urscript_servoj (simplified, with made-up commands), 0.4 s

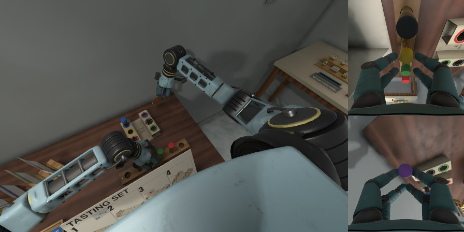R joints 34 32 -25 84 52 -90 -132, 553 -244 928, 16 26 -95, -87 49 -2, 22, tips 18 -20 131, 19 18 131, -19 6 130, -19 -6 130. L joints 45 23 -82 112 -129 74 81, 314 -58 886, -1 -34 -94, 100 -4 0, 33, tips 19 25 131, 19 -24 131, -19 -24 131, -19 24 131. Torso joints 785. Base. Camera 113 -39 1472, 45 -29 -84, -54 -84 0
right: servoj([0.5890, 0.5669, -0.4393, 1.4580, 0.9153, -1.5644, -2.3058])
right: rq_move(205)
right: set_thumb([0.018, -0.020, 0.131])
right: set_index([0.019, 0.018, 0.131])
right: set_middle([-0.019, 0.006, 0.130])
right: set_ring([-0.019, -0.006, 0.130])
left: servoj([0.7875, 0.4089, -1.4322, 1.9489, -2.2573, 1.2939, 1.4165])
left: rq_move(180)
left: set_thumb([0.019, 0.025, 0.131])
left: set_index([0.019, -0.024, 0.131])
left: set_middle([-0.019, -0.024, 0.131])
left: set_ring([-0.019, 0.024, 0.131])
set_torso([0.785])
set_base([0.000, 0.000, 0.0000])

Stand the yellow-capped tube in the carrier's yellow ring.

right: servoj([0.7133, 0.4842, -0.6453, 1.4392, 0.7656, -1.6687, -2.3429])
right: rq_move(240)
right: set_thumb([0.018, -0.015, 0.130])
right: set_index([0.019, 0.009, 0.128])
right: set_middle([-0.019, -0.002, 0.127])
right: set_ring([-0.019, 0.002, 0.127])
left: rq_move(179)
left: set_index([0.019, -0.025, 0.131])
